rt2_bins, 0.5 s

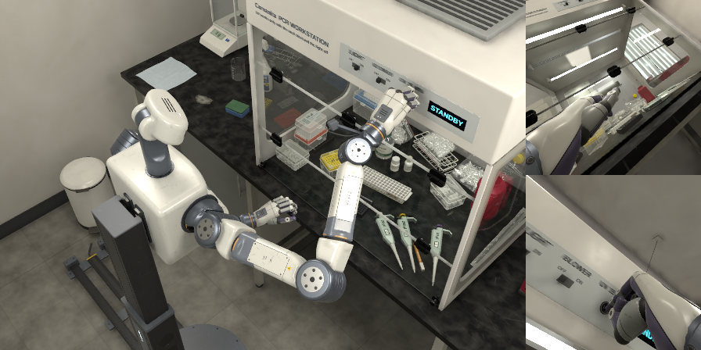R 577 -410 1654, 95 1 -30, 30 2 95, 0, tips 21 44 80, 18 43 123, 6 43 74, -10 40 66, -22 38 59. L 468 -79 963, 75 -35 -56, -51 24 -83, 0, tips 65 -96 80, 23 -80 104, 5 -84 111, -14 -79 105, -31 -68 91. Camera -440 -1078 2587, 43 55 -72, 76 -65 -4

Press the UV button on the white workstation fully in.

0 120 126 126 128 129 128 255 128 128 128 127 131 128 128 128 128 128 128 128 128 128 128 128 128 128 128 128 128 255 128 128 128 128 128 128 128 128 128 128 128 128 128 128 128
